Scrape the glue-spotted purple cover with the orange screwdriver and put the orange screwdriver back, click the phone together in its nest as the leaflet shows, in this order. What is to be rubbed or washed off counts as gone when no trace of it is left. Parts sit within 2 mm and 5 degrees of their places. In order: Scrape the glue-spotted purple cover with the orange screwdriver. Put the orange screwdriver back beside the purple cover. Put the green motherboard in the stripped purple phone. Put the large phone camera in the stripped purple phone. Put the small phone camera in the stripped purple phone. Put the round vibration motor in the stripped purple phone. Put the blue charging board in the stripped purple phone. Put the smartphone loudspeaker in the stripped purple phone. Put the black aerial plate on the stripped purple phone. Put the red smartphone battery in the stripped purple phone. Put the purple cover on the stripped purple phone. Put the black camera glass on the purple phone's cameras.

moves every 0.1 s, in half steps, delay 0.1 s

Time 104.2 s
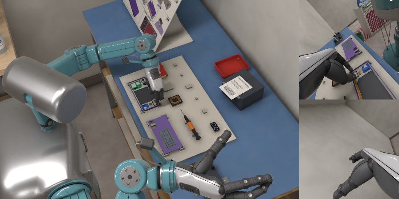C551 R532673358585485550551504414096t515488623i521606624m504606625e463725303 L479812512492600496455500589004t515467624i516440625m506457575e407782543

Lt499527502i503471502m498489531
Lt500538500i505464500m498460547
Lt501534497i504470497m501440537
Lt501521496i506482496m502454517
Lm502473502
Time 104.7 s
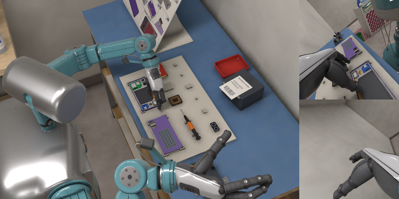C551 R532673358585485550551504414096t515488623i521606624m504606625e463725303 L479812512492600496455500589087t515507625i520399626m505410626e407782543

Li503497499m501490499
hold
hold
hold
hold
L504498499t500492501i500502500m500503500
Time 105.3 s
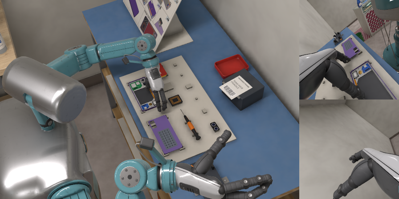C551 R532673358585485550551504414096t515488623i521606624m504606625e463725303 L479812512492600496455500589096t515512623i523396625m506394625e407782543

L510494500t500487501i500507500m500509500
L517490500501502497500t500484501i500510500m500513500
L526488502502504496500t500486500i500508499m500513500
L539488500504506495500t500486500i501509499m500513500
L550492502503506493500t500486500i501511500m500512500
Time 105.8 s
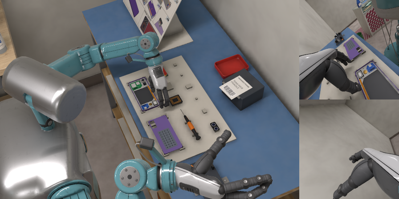C551 R532673358585485550551504414096t515488623i521606624m504606625e463725303 L485810512494600497458500591067t516491624i524409625m506410625e413781542

L554498501503506493500t500487500i500512500m500512500
L553502502503506493500t500491500i500513500m500512500
L544504501504506495500t500498500i500511500m500511500
L532506500502504496500t500499500i500505500m500505500
L520506501502502496500t500502500m500500501
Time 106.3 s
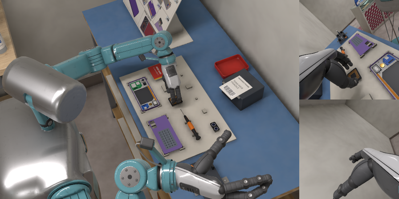C551 R532673358585485550551504414096t515488623i521606624m504606625e463725303 L498810512499600499463500593038t516480624i524427625m506427625e424779537

L513504501t500497500i500501500m500501500
Lt499500500i500502500
Lt500499500i500501500
Lt500497500i500502500m500503500
Lt500499500i500501500m500501500
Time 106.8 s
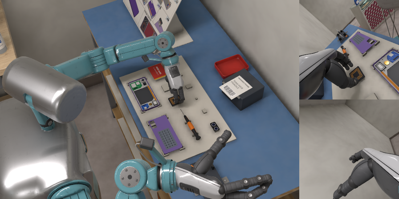C551 R532673358585485550551504414096t515488623i521606624m504606625e463725303 L499811512500600500463500593035t515479624i524428625m506429625e425779536

Lt500495499i500503499m500502499
L500506500t499500500i500499500m500499500
L501512502t500501500i500499500
L500518500
L500518500
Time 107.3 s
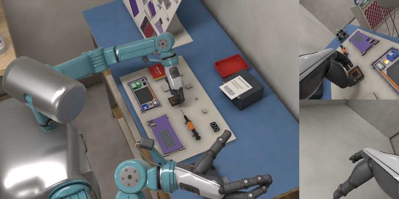C551 R532673358585485550551504414096t515488623i521606624m504606625e463725303 L499813512500600500463500593034t515477624i524429625m506429625e425780536

L500514500
L500510500
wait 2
Lt500498500i500502500m500502500
Lt500496500i500504500m500504500
hold
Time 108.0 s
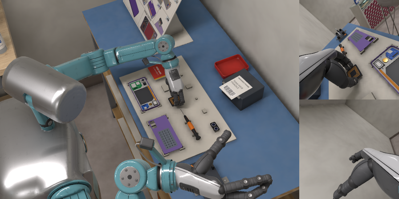C551 R532673358585485550551504414096t515488623i521606624m504606625e463725303 L499815512500600500463500593033t515477624i524429625m506430625e425781535

Lt500496500i500504500m500505500
Lt500496500i500504500m500505500
Lt500501500i500504500m500501500
Li500504500m500500499
Lt500497499i500501500m500502499
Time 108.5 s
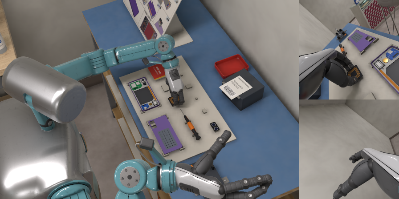C551 R532673358585485550551504414096t515488623i521606624m504606625e463725303 L499815512500600500463500593028t515476624i524435625m506432626e425781535

Lt501492499i499502499m500504499
Lt501488498i499503499m500505499
Lt501487498i499504499m500506499
Lm500506498
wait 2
L500500500
L497496502
L487486509
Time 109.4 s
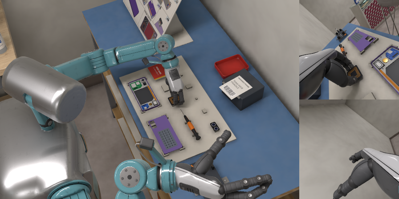C551 R532673358585485550551504414096t515488623i521606624m504606625e463725303 L499815512500600500463500593027t514475625i524435625m507432626e424781536

L471478518
L450478530
L431482541e434492541
L418488550
L412494552
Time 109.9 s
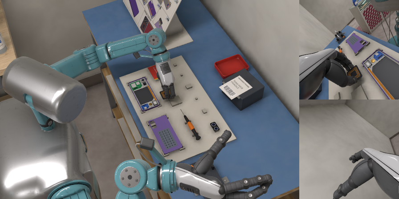C551 R532673358585485550551504414096t515488623i521606624m504606625e463725303 L489810518500600500463500593027t514475625i524435625m507432626e415780542

L412500552
L416506551
L426514544
L440518537
L457516525
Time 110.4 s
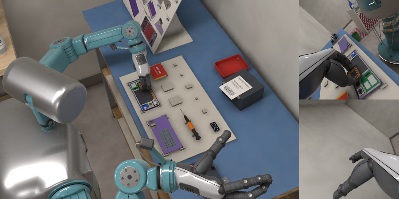C551 R532673358585485550551504414096t515488623i521606624m504606625e463725303 L465812532500600500463500593027t514475625i524435625m507432626e389775550

L473510517
L486506507
hold
hold
hold
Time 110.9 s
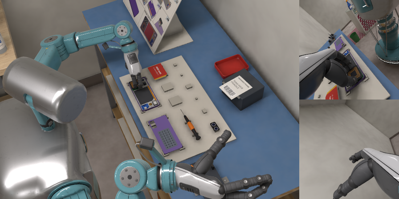C551 R532673358585485550551504414096t515488623i521606624m504606625e463725303 L460813535500600500463500593027t514475625i524435625m507432626e385774550

L501506502500496500500
L501510502499492498500
L500510500499492498500
L499508498
L500508500
L500512500
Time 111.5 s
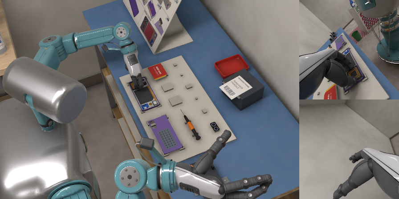C551 R532673358585485550551504414096t515488623i521606624m504606625e463725303 L460815535501600499458501591027t514475625i524435625m507432626e384774550

L500516500
L500520500
L500520500
hold
hold
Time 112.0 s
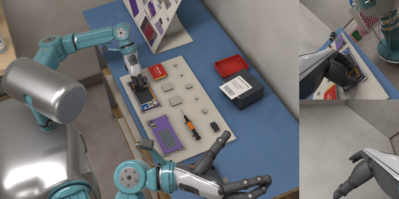C551 R531673358585485550551504414096t515488623i521606624m504606625e463725303 L460816535501600500458501591027t514475625i524435625m507432625e384775550

L500510500t502489497i500503499m499506498
L500504500t502494499i500500499m499503499
L500500500t501499499i500497500m499500499
L500496500t501500500i500496501m500499500
L500490500t501501500i500496501m500499500
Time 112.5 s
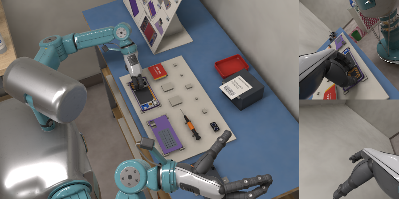C551 R532673358585485550551504414096t515488623i521606624m504606625e463725303 L460816536501600500459501591028t514475624i524433625m506431625e384775550

L500484500t501501500
L500484500
L500488500
hold
L500498500
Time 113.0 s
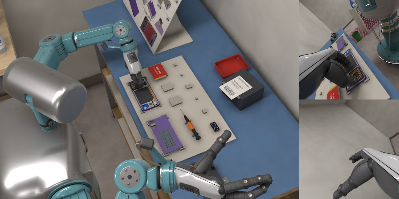C551 R532673358585485550551504414096t515488623i521606624m504606625e463725303 L460812535501600499459501591031t515476624i524431626m506431625e384774551

hold
hold
L504498502500492500500t500502500i500498500m500497500
L509494506500480500500t500508500i500492500m500492500
L515490511500464500500t500513500i500487500m500487500
L520486515500452500500t500513500i500487500m500487500
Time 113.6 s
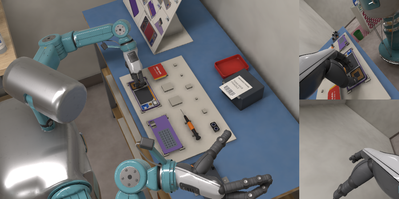C551 R532673358585485550551504414096t515488623i521606624m504606625e463725303 L461811536501600500450501586040t515480624i524426626m507425625e382772551

L525486519500442500500
L529490521500438500500
L533496523500436500500e485482503
L535498527500436500500
L535498527499436498500
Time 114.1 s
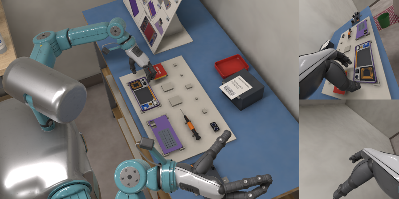C551 R532673358585485550551504414096t515488623i521606624m504606625e463725303 L469809542500600500412500547062t515491624i524415626m507415625e379769552

L536500524499436498500
L536502524500434500500
L534502525500436500500
L532504524502440499500
L529506521502446499500
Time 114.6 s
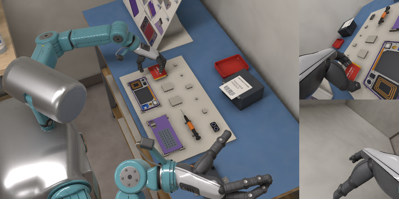C551 R532673358585485550551504414096t515488623i521606624m504606625e463725303 L478809549500600499400500491062t515491624i524415626m507415625e383772551

L522506514500458500500
L514506510500472500500
L506502505500486500500
hold
L500500500
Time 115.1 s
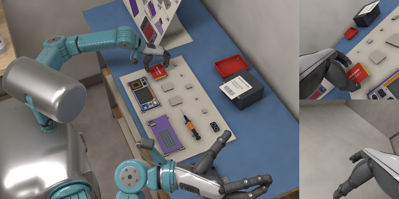C551 R532673358585485550551504414096t515488623i521606624m504606625e463725303 L482810552500600499407500463062t515491624i524415626m507415625e388775550

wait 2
L502506499500498500500
L503514501
L501518502501498502500
L501518502
L502514499
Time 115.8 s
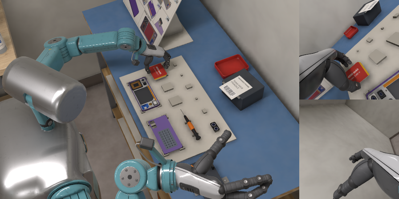C551 R532673358585485550551504414096t515488623i521606624m504606625e463725303 L483813552500600500407500462062t515491624i524415626m507415625e388776549

L502510499
hold
hold
Lt500496500i500501500m500503500
Lt500494500i500503500m500505500
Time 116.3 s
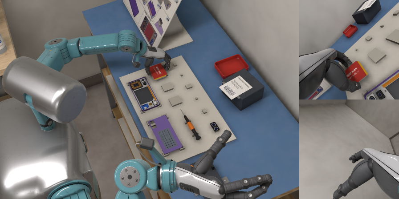C551 R532673358585485550551504414096t515488623i521606624m504606625e463725303 L483815552500600500407500462061t515491624i524415626m507415625e388777549

Li500504500m500505500
Lt500495500i500504500m500505500
Lt500501500i500504500m500505500
Li500505500m500499500
Li500505500m500498500
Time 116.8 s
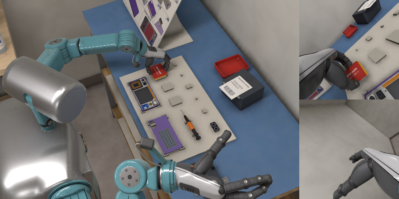C551 R532673358585485550551504414096t515488623i521606624m504606625e463725303 L483815552500600500407500462051t515487624i524421626m506421625e388777549

Li500502500m500498500
Lt500496500m500504500
Lt500491499i500503499m500506499
Lt501489499i500504499m500507499
Lt501490499i500505499m500506499
